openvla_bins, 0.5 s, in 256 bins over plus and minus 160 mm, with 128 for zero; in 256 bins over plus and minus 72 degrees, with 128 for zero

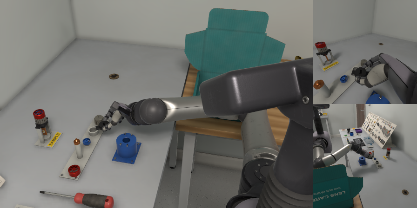R -155 59 895, -72 60 35, -11 -60 79, 17, tips 12 19 104, 13 59 105, 5 38 53, -9 36 47. Base. Camera 658, 1 -80 -60

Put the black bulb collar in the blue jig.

151 133 113 128 100 107 5 128 128 128 128 128 128 128 128 128 128 128 128 128 128 128
